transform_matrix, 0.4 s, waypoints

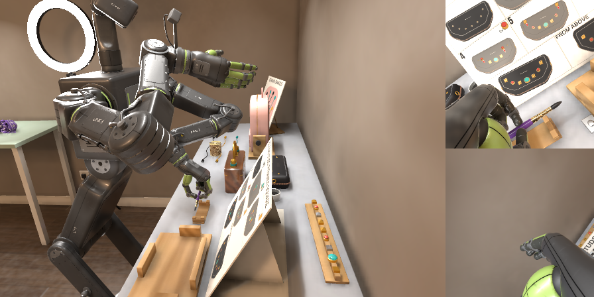R 411 -22 509, 45 89 -1, 82 -42 -38, 96, tips 15 -12 123, 21 106 124, 4 106 125, -13 107 122, -28 104 102. L 270 -16 68, 2 -10 -99, -100 -5 -2, 0, tips 19 -35 107, 19 -54 108, 7 -45 63, -10 -43 56, -22 -42 51. Base. Camera 557 -863 577, -21 91 -35, 98 21 -5
right matrix: 0.346 0.821 0.454 0.411 -0.162 -0.425 0.891 -0.022 0.924 -0.382 -0.014 0.509; gripper: 0.096; thumb: 0.015 -0.012 0.123; index: 0.021 0.106 0.124; middle: 0.004 0.106 0.125; ring: -0.013 0.107 0.122; little: -0.028 0.104 0.102
left matrix: 0.050 -0.999 0.022 0.270 -0.993 -0.052 -0.105 -0.016 0.106 -0.017 -0.994 0.068; gripper: 0.000; thumb: 0.019 -0.035 0.107; index: 0.019 -0.054 0.108; middle: 0.007 -0.045 0.063; ring: -0.010 -0.043 0.056; little: -0.022 -0.042 0.051
base: 0.000 0.000 0.000

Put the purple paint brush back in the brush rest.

right matrix: 0.346 0.821 0.454 0.411 -0.161 -0.425 0.891 -0.022 0.924 -0.381 -0.015 0.509
left matrix: 0.082 -0.996 0.038 0.267 -0.991 -0.085 -0.106 -0.021 0.109 -0.029 -0.994 0.058; thumb: 0.019 -0.042 0.104; index: 0.021 -0.045 0.102; ring: -0.011 -0.042 0.057
